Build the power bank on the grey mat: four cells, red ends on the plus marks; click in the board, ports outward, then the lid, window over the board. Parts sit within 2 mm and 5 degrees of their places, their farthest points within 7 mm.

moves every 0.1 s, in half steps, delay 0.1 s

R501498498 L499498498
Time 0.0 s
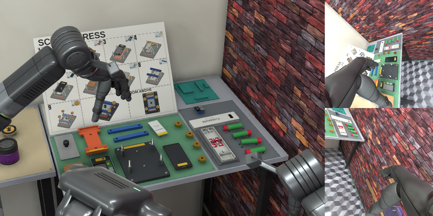C533 R577697445500600500558500581096t515488623i521606624m504606625r487607622l472604602e596682361 L474675515500600500442500419096t515512623i521394624m504394625r487393622l472396602e399674478

hold
Li501500500r500511501l500502501
R499498498 Li502500500m501500500r500542494l502524507
Li502500500m502500500r502564467l506554496
Lr503552448l507562468
Lr502524453l504539454
Li501500500l502512462
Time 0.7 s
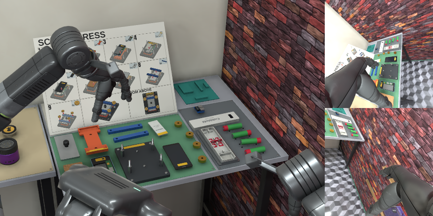C533 R576697445500600500558500581096t515488623i521606624m504606625r487607622l472604602e596682361 L474675515500600500442500419096t515512623i523394624m506394625r490460582l478458588e399674478

Lr500500493
Lr500500498
Lr500500498l500500498 B502503497
B506509489
L500498500 B512519477
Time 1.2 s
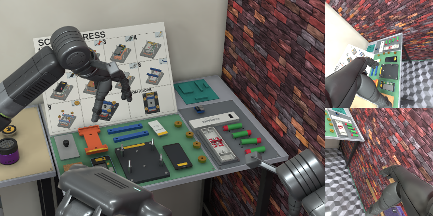C533 R577697444500600500559500581096t515488623i521606624m504606625r487607622l472604602e595682361 L475675516500600500442500419096t515512623i524395624m506394625r490460566l478461560e400674480

B518528465
B525537455
B530544447
B534550439
B537553434
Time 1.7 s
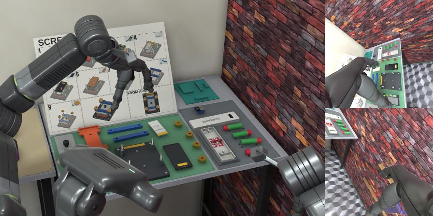C533 R581697447500600500570500571096t515488623i521606624m504606625r487607622l472604602e586682361 L491675533500600500430500428096t515512623i524395624m506394625r490460566l478461560e414674512

B540555430
B541556429
B540556429
B539554432
B536551437
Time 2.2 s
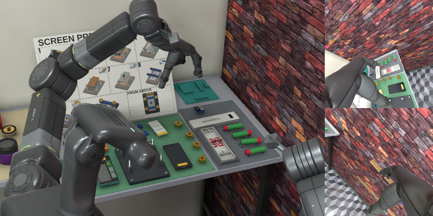C533 R590697449500600500586500552096t515488623i521606624m504606625r487607622l472604602e573682365 L524675555500600499414500448096t515512623i524395624m506394625r490460566l478461560e444674554

B531545444
B526539451
B521531461
B515523472
B509513484
